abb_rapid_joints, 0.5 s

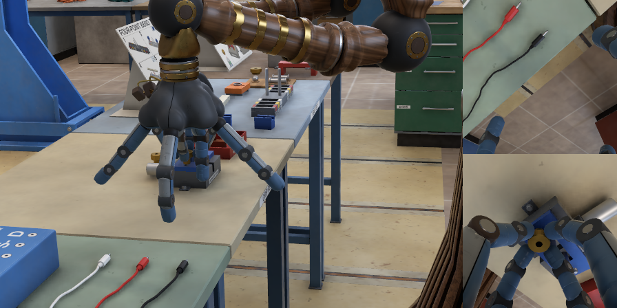R joints 3 20 -49 79 15 -93 130, 568 66 882, 0 0 -100, 9 -100 1, 25, tips 0 -23 179, 22 0 179, -1 22 178, -23 -1 179. L joints -73 2 111 108 -2 -108 51, 441 500 949, 0 0 -100, -2 -100 0, 162, tips 0 91 179, 144 0 160, 0 -91 179, -146 0 158. Torso joints 617. Base. Camera 107 1605 1352, 22 -93 -29, -98 -22 -4
T_ROB_R: MoveAbsJ [3.0,20.4,-49.0,79.2,14.9,-92.8,129.9], vmax, fine, tool0;
T_ROB_R: g_MoveTo 25.4;
T_ROB_R: Set_thumb [0.0,-23.3,179.0];
T_ROB_R: Set_index [21.7,-0.4,179.5];
T_ROB_R: Set_middle [-0.5,21.7,178.3];
T_ROB_R: Set_ring [-22.9,-1.1,179.0];
T_ROB_L: MoveAbsJ [-73.1,2.2,110.6,108.5,-2.1,-107.7,50.7], vmax, fine, tool0;
T_ROB_L: g_MoveTo 161.8;
T_ROB_L: Set_thumb [0.0,90.9,179.1];
T_ROB_L: Set_index [143.7,0.0,159.7];
T_ROB_L: Set_middle [0.2,-90.6,179.2];
T_ROB_L: Set_ring [-146.0,0.0,157.6];
Set_torso [617.2];
Set_base [0.0,0.0,0.0];

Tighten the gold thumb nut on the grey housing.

T_ROB_R: MoveAbsJ [10.5,24.6,-62.2,79.2,21.6,-90.9,77.8], vmax, fine, tool0;
T_ROB_R: g_MoveTo 31.6;
T_ROB_R: Set_thumb [0.0,-25.8,178.4];
T_ROB_R: Set_index [25.8,-0.4,178.4];
T_ROB_R: Set_middle [-0.5,25.7,178.0];
T_ROB_R: Set_ring [-26.4,-0.5,178.6];
T_ROB_L: MoveAbsJ [-73.1,2.2,110.5,108.4,-2.1,-107.7,50.8], vmax, fine, tool0;
T_ROB_L: g_MoveTo 162.0;
T_ROB_L: Set_thumb [0.0,90.8,179.3];
T_ROB_L: Set_index [147.1,0.0,156.4];
T_ROB_L: Set_middle [0.2,-90.5,179.3];
T_ROB_L: Set_ring [-146.0,0.0,157.8];
Set_base [0.0,0.1,0.0];
